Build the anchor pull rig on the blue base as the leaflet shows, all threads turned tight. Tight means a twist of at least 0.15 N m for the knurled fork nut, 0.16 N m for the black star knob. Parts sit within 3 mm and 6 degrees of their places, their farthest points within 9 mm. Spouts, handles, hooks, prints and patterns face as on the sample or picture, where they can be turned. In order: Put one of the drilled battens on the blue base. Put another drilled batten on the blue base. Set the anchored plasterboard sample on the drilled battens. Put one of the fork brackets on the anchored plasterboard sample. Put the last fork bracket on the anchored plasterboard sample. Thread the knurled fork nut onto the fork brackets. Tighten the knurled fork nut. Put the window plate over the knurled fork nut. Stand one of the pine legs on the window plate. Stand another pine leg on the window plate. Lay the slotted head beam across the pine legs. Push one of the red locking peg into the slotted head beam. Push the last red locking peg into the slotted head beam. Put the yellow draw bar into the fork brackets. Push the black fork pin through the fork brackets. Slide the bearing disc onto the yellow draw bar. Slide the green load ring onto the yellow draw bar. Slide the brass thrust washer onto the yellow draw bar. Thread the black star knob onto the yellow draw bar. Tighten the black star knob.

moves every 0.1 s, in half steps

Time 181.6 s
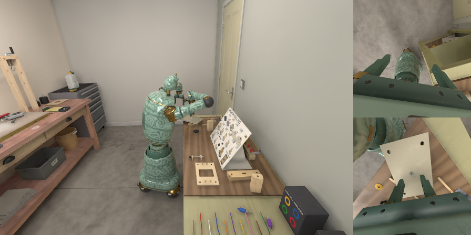C523 R530667635502600500557499582042e558608569 L500664721500600499580500441110e447632765

R498514500
hold
R498500500
hold
hold
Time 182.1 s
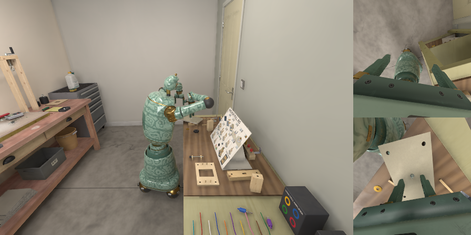C523 R529669635501600500557500582042e558609569 L500664721500600499580500441110e447632765

hold
R498510500500502500481
R498522500
R498526500500500502500
